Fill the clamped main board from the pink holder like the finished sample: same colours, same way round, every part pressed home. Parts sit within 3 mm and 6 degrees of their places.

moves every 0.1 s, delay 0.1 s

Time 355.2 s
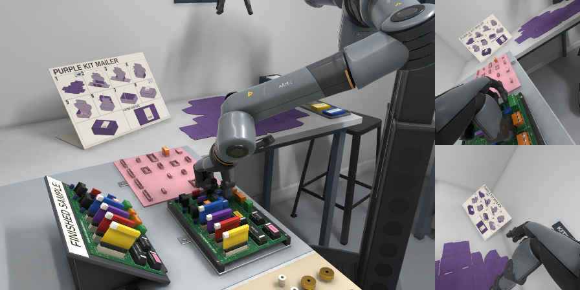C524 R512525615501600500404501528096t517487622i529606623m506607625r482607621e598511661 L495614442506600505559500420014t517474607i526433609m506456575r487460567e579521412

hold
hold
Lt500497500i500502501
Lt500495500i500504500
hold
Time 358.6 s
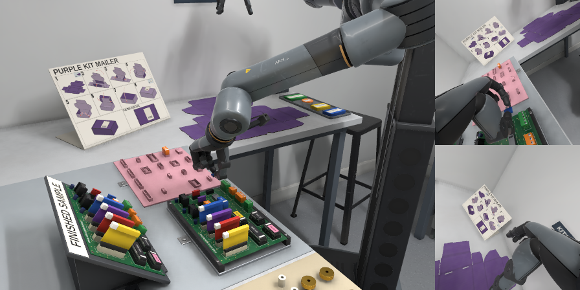C524 R512525615501600500404501528096t517487622i529606623m506607625r482607621e598511661 L492605447506600503560499420004t517469608i525441610m506456565r487458558e576511411

L480505556501497505500
L482511553501498505500
L485516546501498505500
L491516530
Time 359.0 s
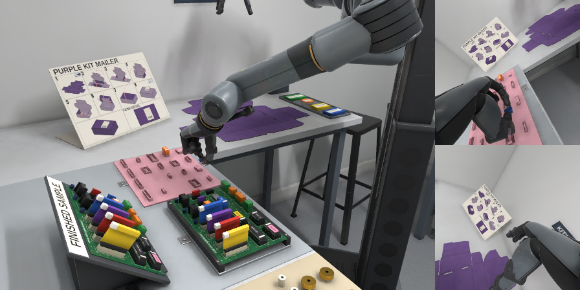C524 R512525615501600500404501528096t517487622i529606623m506607625r482607621e598511661 L483607472499600503563503423004t517469608i525441610m506456565r487458558e566516414

L496514514501499502500
L499511504
L501507501500500501500
L501504500500500501500
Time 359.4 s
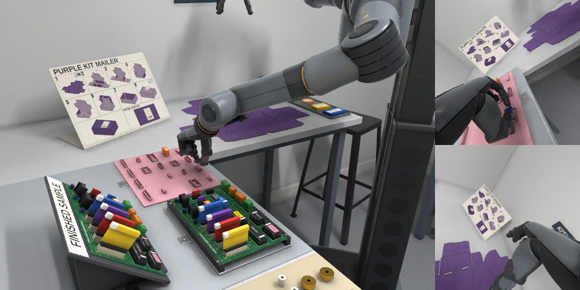C524 R512525615501600500404501528096t517487622i529606623m506607625r482607621e598511661 L480613479496600504565506424004t517469608i525441610m506456565r487458558e565527416

L501502499
L500501499
hold
hold
